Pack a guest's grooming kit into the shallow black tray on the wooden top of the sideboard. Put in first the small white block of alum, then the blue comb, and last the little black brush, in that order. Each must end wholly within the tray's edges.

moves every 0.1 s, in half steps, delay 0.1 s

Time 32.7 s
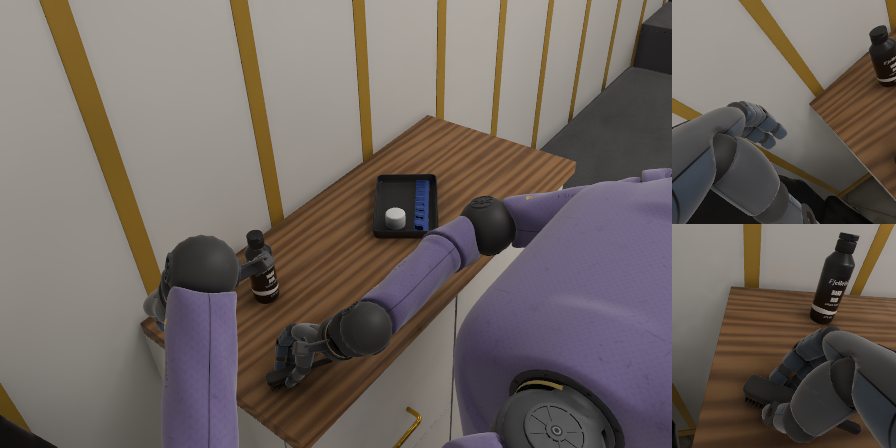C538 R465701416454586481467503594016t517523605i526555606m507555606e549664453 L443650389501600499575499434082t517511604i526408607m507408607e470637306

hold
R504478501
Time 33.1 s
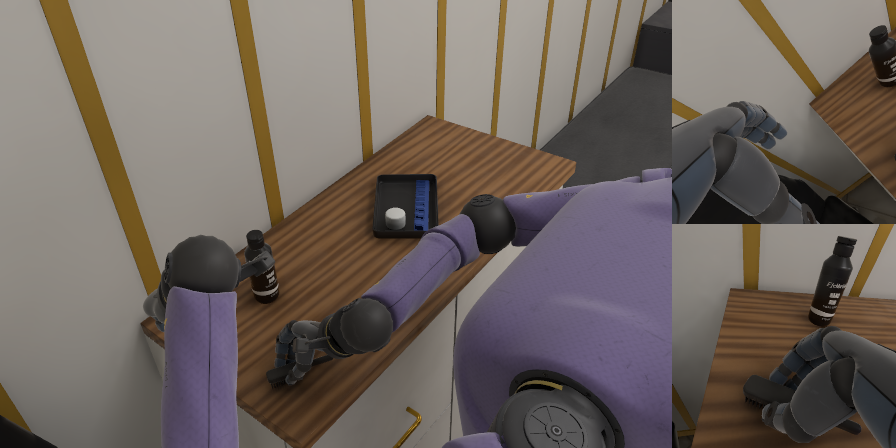C538 R466697416454587481467503594016t517523605i526555606m507555606e549663454 L443650389501600499575499434082t517511604i526408607m507408607e470637306

R529444557500486500500e518448583
R539460584500480500500t502522492i500484493m500492497e537466606
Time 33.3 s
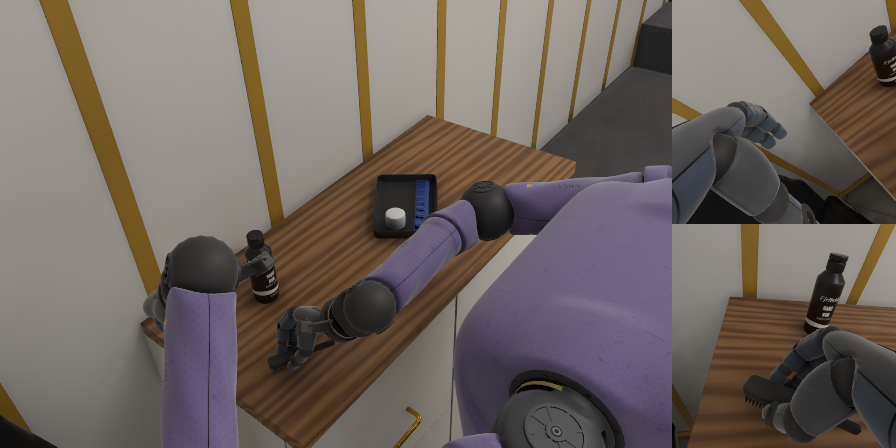C538 R468691422454586479462503592016t517523605i526555606m507555606e551657463 L443650389501600499575499434082t517511604i526408607m507408607e470637306

R547480593500476500500t502521493i500485493e554492614
R548492598500474500500t502522492i500484493e566502611
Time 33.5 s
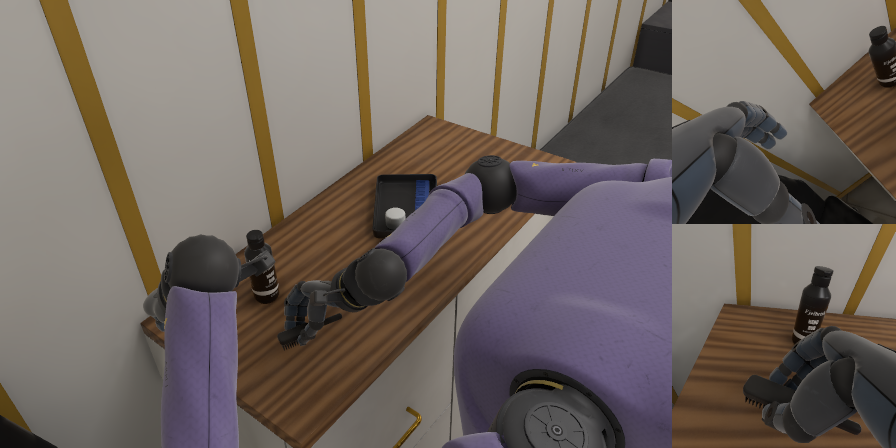C538 R473689432456586475454503589016t517523605i526555606m507555606e556656475 L443650390501600499575499434082t517511604i526408607m507408607e470637306

R547496599499472499500t503525490i500482491m500491496e575504604
R547496599499470499500t503528488i500480490m500489495
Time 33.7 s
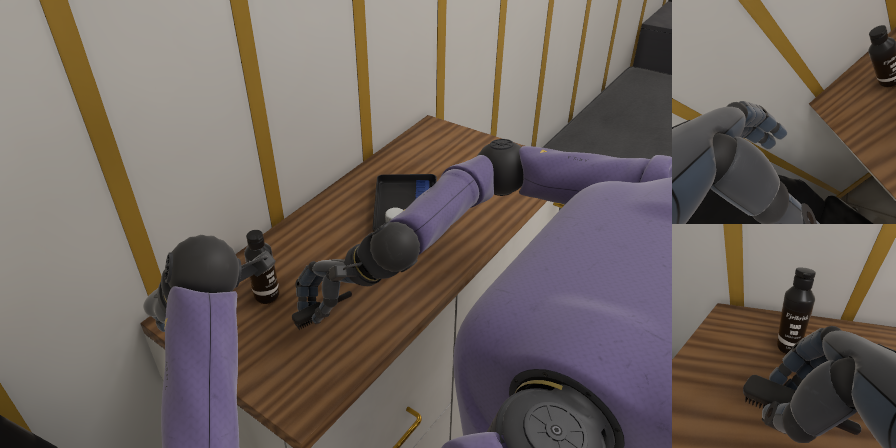C538 R478688442460587471445503584016t517523605i526555606m507555606e564656487 L443650389501600499575499434082t517511604i526408607m507408607e470638306

R548498598500470500500t503530487i500479489
R548498598500470500500t502523491i500483492m500491496
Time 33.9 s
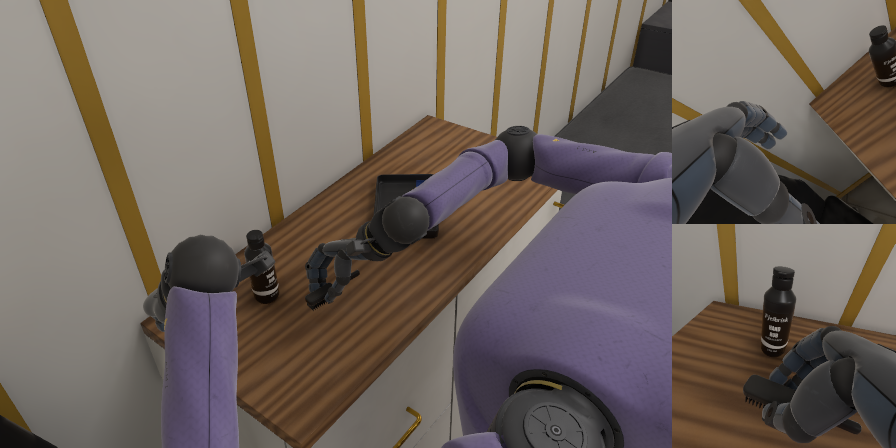C538 R483688453463587466436503577016t517523605i526555606m507555606e574657496 L443650389501600499575499434082t517511604i526408607m507408607e470638306

R547496599500470500500t502520493i500485493m500492497
R547496599500468500500
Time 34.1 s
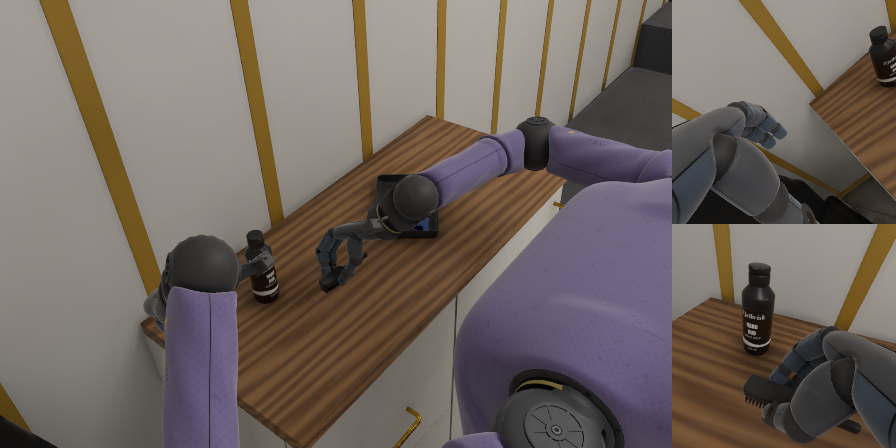C538 R488688463467587462428503569016t517523605i526555606m507555606e584657503 L443650389501600499575499434082t517511604i526408607m507408607e470638306

R547498599500468500500
R545498601499468501500
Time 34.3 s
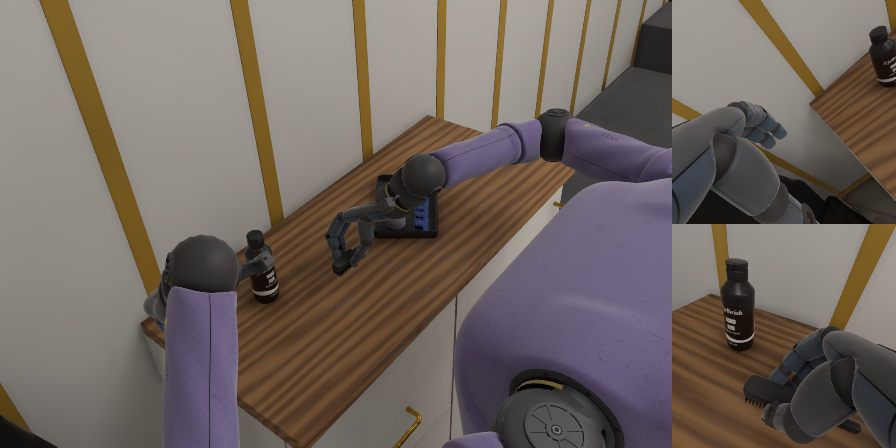C538 R493688474472587459420503560016t517523605i526555606m507555606e594657508 L443650389501600499575499434082t517511604i526408607m507408607e470638306

R545498598500468500500
R545496598500468500500
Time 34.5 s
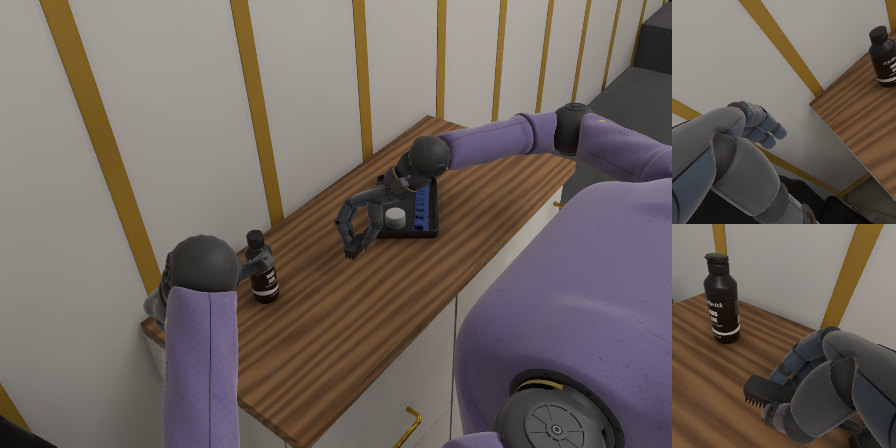C538 R498688485477587456414503551016t517523605i526555606m507555606e602657511 L443650390501600499575499434082t517511604i526408607m507408607e470638306

R545496598500468500500t502524491i500483492m500491496e543496510
R547496596500468500500t502521493i500485493m500492497
